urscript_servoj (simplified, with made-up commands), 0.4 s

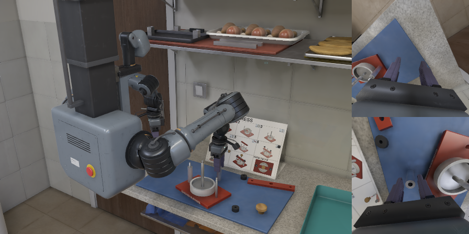R joints 109 15 -126 84 -61 21 53, 553 -121 82, 0 0 -100, -97 -26 0, 38. L joints 124 34 -117 119 -70 21 134, 420 159 187, -1 0 -100, 62 78 0, 50. Torso joints 429. Base. Camera -685 -994 951, 68 63 -38, 67 -74 -3
right: servoj([1.8955, 0.2676, -2.1998, 1.4618, -1.0621, 0.3695, 0.9278])
right: rq_move(152)
left: servoj([2.1651, 0.5897, -2.0452, 2.0781, -1.2258, 0.3708, 2.3309])
left: rq_move(119)
set_torso([0.429])
set_base([0.000, 0.000, 0.0000])

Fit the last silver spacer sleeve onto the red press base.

right: servoj([1.8900, 0.2674, -2.2012, 1.4599, -1.0582, 0.3645, 0.9281])
right: rq_move(226)
set_base([0.000, 0.000, 0.0001])
